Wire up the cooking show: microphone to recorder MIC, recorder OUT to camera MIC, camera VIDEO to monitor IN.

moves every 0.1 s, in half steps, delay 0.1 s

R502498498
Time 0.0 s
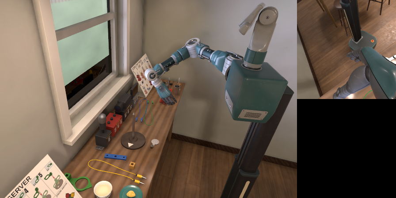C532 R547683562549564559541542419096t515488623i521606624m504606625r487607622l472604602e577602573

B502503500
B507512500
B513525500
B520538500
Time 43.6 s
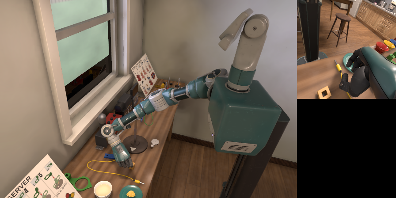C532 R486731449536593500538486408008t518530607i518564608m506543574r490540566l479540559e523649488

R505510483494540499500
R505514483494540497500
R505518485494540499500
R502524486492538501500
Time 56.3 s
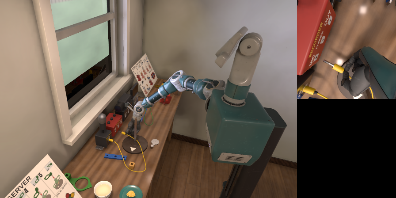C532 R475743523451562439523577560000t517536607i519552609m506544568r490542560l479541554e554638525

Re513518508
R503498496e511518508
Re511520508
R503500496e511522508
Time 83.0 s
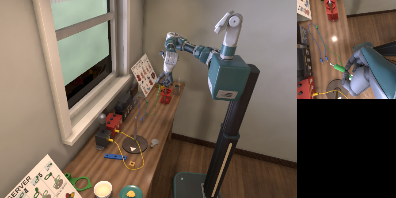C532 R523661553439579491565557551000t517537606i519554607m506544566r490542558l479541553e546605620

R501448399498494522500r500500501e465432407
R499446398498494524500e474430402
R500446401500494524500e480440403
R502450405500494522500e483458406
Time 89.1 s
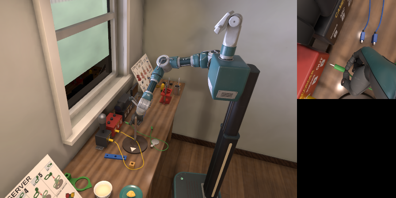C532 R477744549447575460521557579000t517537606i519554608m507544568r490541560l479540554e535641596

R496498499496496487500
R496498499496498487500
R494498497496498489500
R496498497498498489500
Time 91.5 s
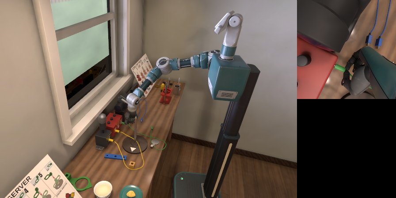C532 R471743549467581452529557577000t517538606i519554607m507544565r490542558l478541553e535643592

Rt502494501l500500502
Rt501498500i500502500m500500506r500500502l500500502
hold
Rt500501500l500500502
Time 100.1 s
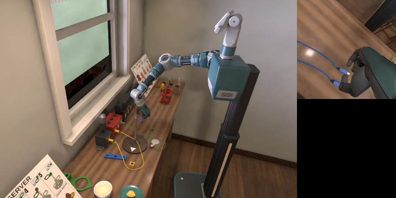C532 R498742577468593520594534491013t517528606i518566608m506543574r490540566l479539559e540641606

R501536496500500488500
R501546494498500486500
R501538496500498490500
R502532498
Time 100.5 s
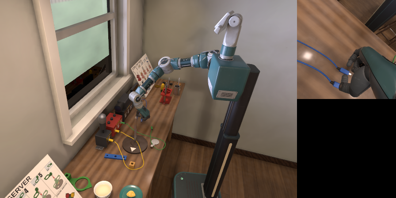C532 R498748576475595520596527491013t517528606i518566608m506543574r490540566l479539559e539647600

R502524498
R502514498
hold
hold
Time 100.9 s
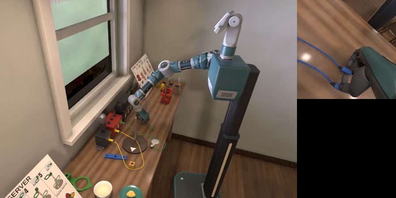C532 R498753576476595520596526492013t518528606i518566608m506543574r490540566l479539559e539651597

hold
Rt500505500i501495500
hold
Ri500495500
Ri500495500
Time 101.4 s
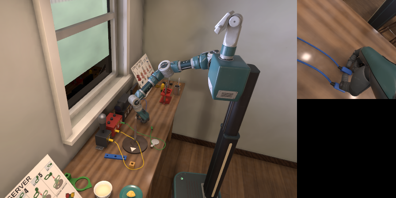C532 R498753576476595519596526492007t518531606i518562608m506543574r490540566l479539559e539651597

Ri500495500
Rt500497500i501495500
Ri500497500
Rt500502499i500498499m500500499
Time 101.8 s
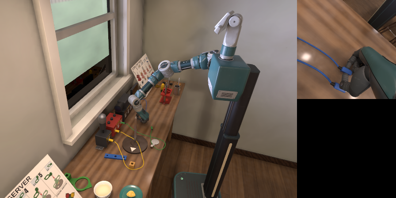C532 R498753576476595519596526492005t518530606i519557608m506543574r490540566l479539559e539651597

Rt500505498i500497497m500500497r500500497l500500497
R502500498l501500497
Rt500504499i501496498m500500497r500500497
R502498498t500502500m500500497r500500497l501501498
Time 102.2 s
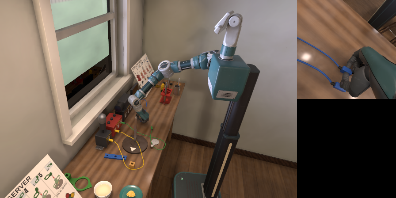C532 R498753576476595520596526492002t518533605i519557607m506543571r490540563l479539557e539651597

R502494498m500500497l500500498
R502488498m500500497r500500497l500500498
R502480498m500500497r500500497l500500498
R502472498
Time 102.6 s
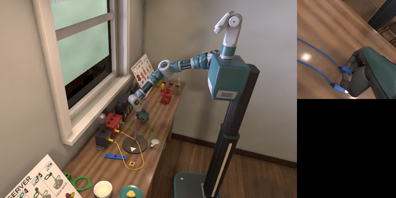C532 R498752576476595520596526492001t518534606i519557608m506544567r490540560l479539554e539650597

R502476498m500501498r500501498l500501499
R502486498
hold
Rm500500499r499502499l500501499
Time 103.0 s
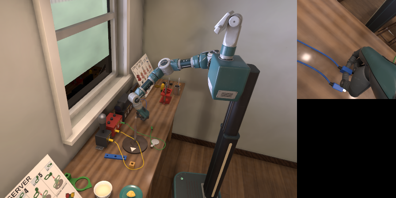C532 R498748576476595520596526492002t518534606i519557608m506545565r490541558l479540553e539647599

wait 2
R531494507499502496500
R564490519499502494500
R590484531499504492500
R600484535500504490500
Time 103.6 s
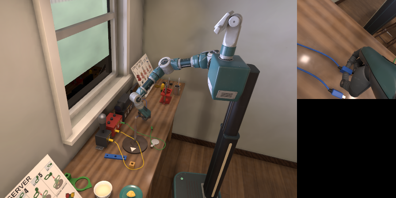C532 R504748578479596519597523491002t518534606i519557608m506544564r490543557l478541552e541646604

R604488536498504488500
R604496534498504486500
R604504534498504486500
R600510533500504488500
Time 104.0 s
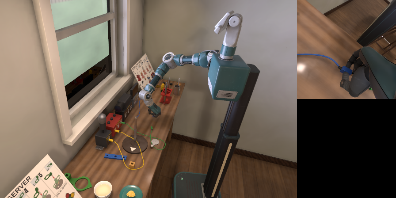C532 R524746585486597519598516488002t518534606i519557608m506544564r490543557l478541552e549643619

R586514529500502490500e532498536
R573514522499502492500
R554514515499502494500
R537518510499502494500
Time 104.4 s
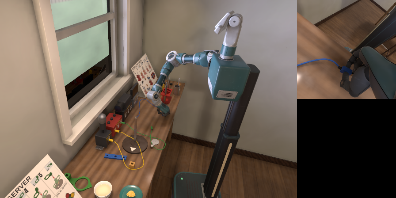C532 R542748591493598518599509486002t518534606i519557608m506544564r490543557l478541552e556642626

R519522505
R508524499
R503516496
hold
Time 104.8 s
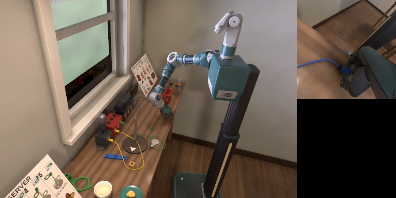C532 R547753593496598518599506485002t518534606i519557608m506544564r490543557l478541552e557645627

hold
hold
Rt500501500i500498499
Rt500500499i500499500
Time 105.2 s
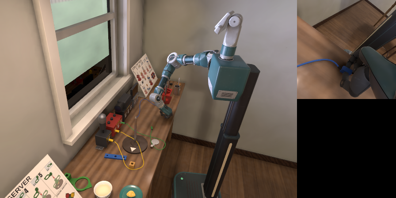C532 R547753593496598518599506485002t518534606i519557608m506544564r490543557l478541552e557645626

Rt500499500i500501500
Rt500498500i500502500
Rt500497501i500503500
Rt500497500i500503500
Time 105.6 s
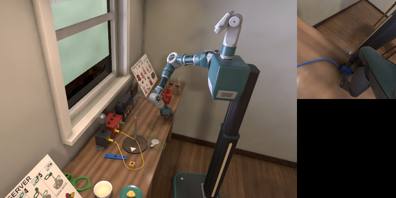C532 R547753593496598518599506485004t518532606i519559608m506544564r490543557l478541552e557645626

Rt499494500i499507499m500499504r500500502l500499502
Rt499497500m500500506r500498506l500500503
Rm500500506l500500504
Rm500500505r500500504l500500503
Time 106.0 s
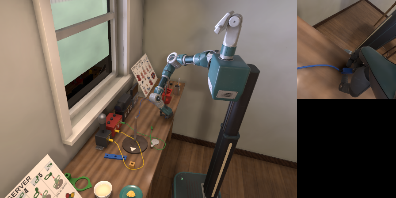C532 R547753593496598518599506485013t517527606i518566608m506544569r490541561l478541554e557645626

Rm500500504r500500502
Rr500500502l500500502
hold
Rm500500501r500500502
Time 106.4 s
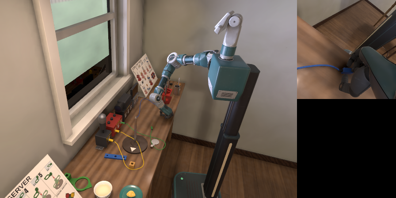C532 R547753593496598518599506485013t517528606i518566608m506544573r490541565l478541558e557645626

Rr500499501l501499501
R500496498m500500501r500499501
R498476498
R491456494502500502500
R464446488501498508500l500499501
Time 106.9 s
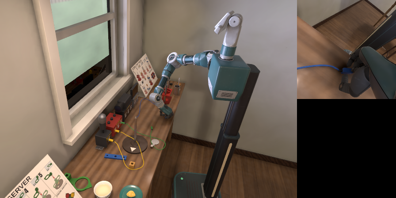C532 R546752593496598518599506485013t517528606i518566608m506544574r490540566l478540559e557645627

R435452477502496512500
R408462470502496514500
R394474466504496515500
R390482467504498515500
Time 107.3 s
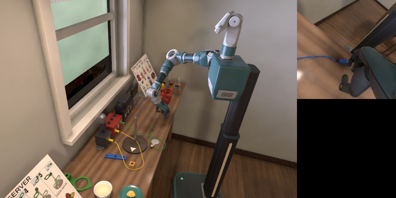C532 R535742589489598519598513487013t517528606i518566608m506544574r490540566l478539560e554640626

R390488467502496514500l501500500e453498443
R390492469502496514500
R390494467502496514500
R398500469502498514500
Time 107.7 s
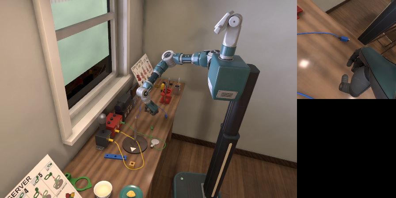C532 R511740583479596519597523490013t517528606i518566608m506544574r490540566l479539560e545639615

R407508472502496514500
R424514479502496512500
R442514482500496510500
R469508491
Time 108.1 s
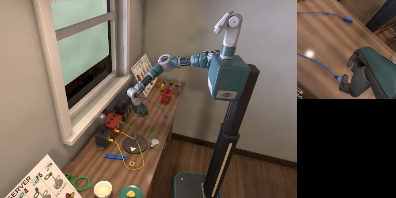C532 R492741578471594520595531492013t517528606i518566608m506544574r490540566l479539560e538643602

hold
hold
hold
hold
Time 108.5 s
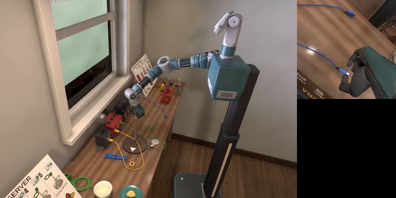C532 R488742577468593519594533493013t517528606i518566608m506544574r490540566l479539560e537644598

R501518496500502498500
R499536496501502496500
R501546496501502496500
R500536498500500498500
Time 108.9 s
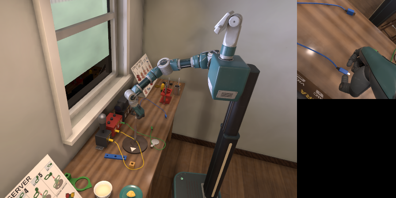C532 R487746577470593520594532492013t517528606i518566608m506544574r490540566l479539560e537647595

R502530498500500498500
R502524498
R502514498
hold
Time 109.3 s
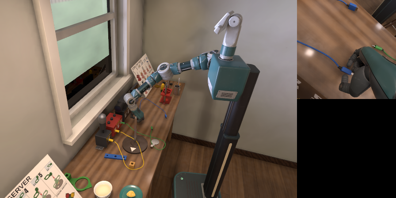C532 R487752577472594520595530492013t517528606i518566608m506544574r490540566l479539560e538653589

hold
Rt500503500i500498500
Rt500505500i500496500
Ri500496500
Ri500495500
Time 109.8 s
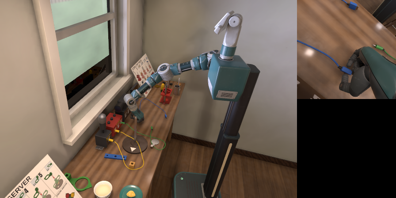C532 R487753577472594520595530492009t517530606i518565607m506544574r490540566l479539560e538653589

Rt500501500i500495500
Rt500497500i500495500
Ri500495500
Rt500500499i500499499
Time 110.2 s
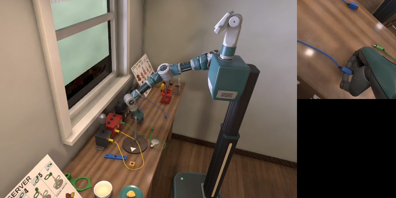C532 R487753577472594520595530492005t517531607i518559608m506544574r490540566l479539560e538653589

Rt501504498i501498498m500500499r500500498l500500499
Rt501505498m500500497r500500497l500500497
Rt500504499i500497499l501500497
Rm500500497r500500497
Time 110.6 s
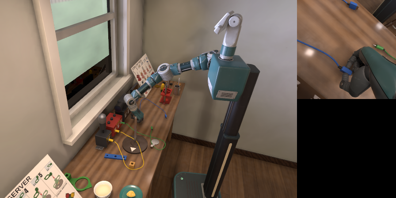C532 R487753577472594520595530492003t518532605i519558607m506544573r490540564l479539558e538653589

R502496498i500496499m500500497r500500497l501501498
R502490498t500502500m500500497l500500498
R502484498i501495498m500500497r500500497l500500498
R502476498t500503499m500500497r500501497l500501498
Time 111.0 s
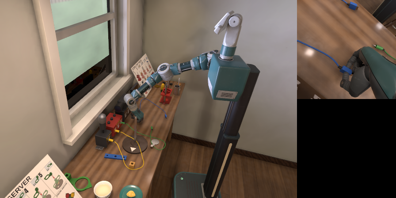C532 R487752577472594520595531492002t518534606i518557608m506544569r490540561l479540555e538653589

R502474498
R502480498i501495497m500501498l500501499
hold
Rr500501499l500501499
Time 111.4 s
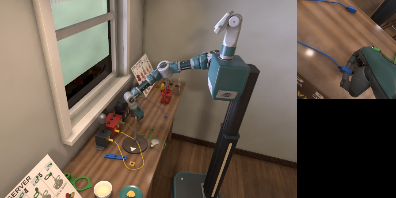C532 R487748577471594520595531492002t518534606i519557608m507544566r490541559l479541553e537650592

R503498496
hold
hold
hold
hold
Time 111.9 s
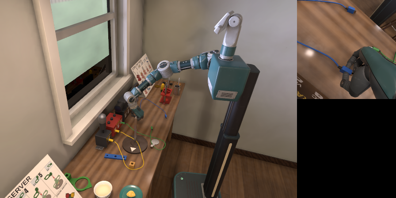C532 R487748577472594520595531492002t518534606i519557608m507545565r490542558l478542552e537649593

hold
R530492515499500496500
R558486530498502489500
R583482546499502484500
R591484550499502482500
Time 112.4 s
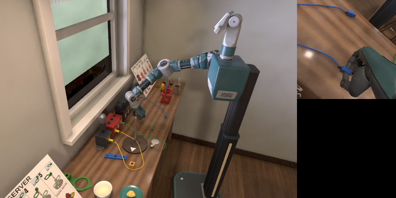C532 R492747580475595519596528491002t518534606i519557608m507545565r490542558l478542552e539648599

R595494550499502480500
R591506548499502482500t500502500m500500499r500501499
R582514540499502482500
R569514534498502486500
